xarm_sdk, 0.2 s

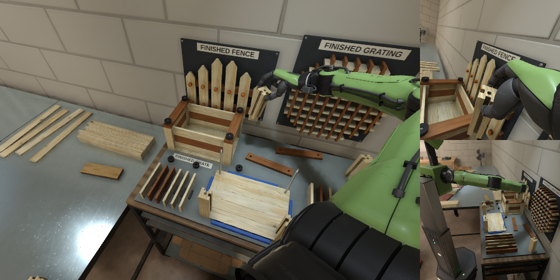R 520 -579 1196, 46 29 -84, 89 -13 44, 32, tips 15 24 124, 23 70 125, 6 70 125, -10 42 56. Base. Head -35 47. Camera 116 -47 1620, 56 -39 -73, -58 -82 0
arm.set_servo_cartesian([520.1, -579.1, 1196.3, 152.3, -18.5, 91.3])
arm.set_gripper_position(279)
arm.move_thumb(15.5, 23.6, 123.9)
arm.move_index(23.2, 70.4, 125.0)
arm.move_middle(6.5, 69.9, 124.5)
arm.move_ring(-9.9, 42.2, 56.1)
base.move(0.0, 0.0, 0.0)
head.move(-35.2, 46.9)

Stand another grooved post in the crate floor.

arm.set_servo_cartesian([522.3, -577.3, 1196.5, 152.4, -18.4, 91.3])
arm.set_gripper_position(149)
arm.move_thumb(16.3, 35.0, 121.4)
arm.move_index(22.7, 65.2, 124.0)
arm.move_middle(6.3, 64.4, 122.9)
arm.move_ring(-9.9, 41.4, 56.6)
base.move(0.0, 0.0, 4.4)
